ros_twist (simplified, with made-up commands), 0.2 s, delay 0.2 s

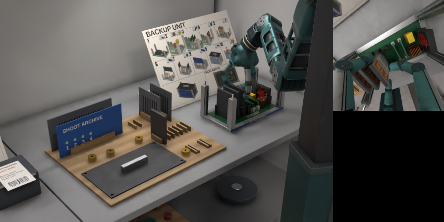R 537 12 100, 0 1 -100, -52 -86 -1, 56, tips 0 -47 152, 10 6 144, -43 25 152. Base. Camera -926 557 816, 87 -17 -46, -19 -98 -1

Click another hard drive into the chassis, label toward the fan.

twist: {linear: {x: 0.000, y: 0.000, z: 0.000}, angular: {x: 0.00, y: 0.00, z: 0.00}}
gripper: {position: 0.088}
thumb: {thumb_x: 0.000, thumb_y: -0.042, thumb_z: 0.000}
index: {index_x: 0.107, index_y: 0.060, index_z: 0.028}
middle: {middle_x: -0.035, middle_y: 0.019, middle_z: -0.001}
cmd_vel: {linear: {x: 0.000, y: 0.000}, angular: {z: 0.00}}
